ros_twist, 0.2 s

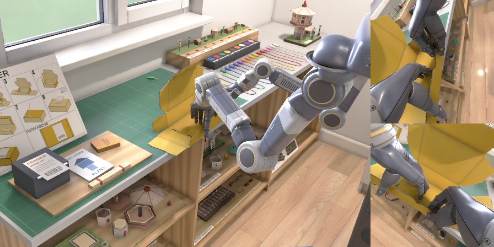R 526 -48 808, -3 27 -96, 98 20 3, 0, tips 15 40 124, 20 54 125, 4 53 125, -12 51 122, -27 50 110. L 528 51 789, -7 8 -99, -64 76 11, 96, tips 15 10 124, 21 -104 125, 4 -104 125, -13 -104 122, -28 -102 103. Base. Camera -199 1167 1572, 51 -70 -50, -78 -62 6

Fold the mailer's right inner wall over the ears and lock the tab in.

right_twist: {linear: {x: -0.067, y: 0.010, z: -0.001}, angular: {x: 0.01, y: -0.02, z: -0.43}}
right_gripper: {position: 0.000}
right_thumb: {thumb_x: 0.000, thumb_y: 0.000, thumb_z: 0.000}
right_index: {index_x: 0.000, index_y: 0.000, index_z: 0.000}
right_middle: {middle_x: 0.000, middle_y: 0.000, middle_z: 0.000}
right_ring: {ring_x: 0.000, ring_y: 0.000, ring_z: 0.000}
right_little: {little_x: 0.000, little_y: 0.000, little_z: 0.000}
left_twist: {linear: {x: -0.016, y: 0.003, z: -0.001}, angular: {x: 0.00, y: 0.00, z: 0.00}}
left_gripper: {position: 0.096}
left_thumb: {thumb_x: 0.000, thumb_y: 0.000, thumb_z: 0.000}
left_index: {index_x: 0.000, index_y: 0.000, index_z: 0.000}
left_middle: {middle_x: 0.000, middle_y: 0.000, middle_z: 0.000}
left_ring: {ring_x: 0.000, ring_y: 0.000, ring_z: 0.000}
left_little: {little_x: 0.000, little_y: 0.000, little_z: 0.000}
cmd_vel: {linear: {x: 0.000, y: 0.000}, angular: {z: 0.00}}
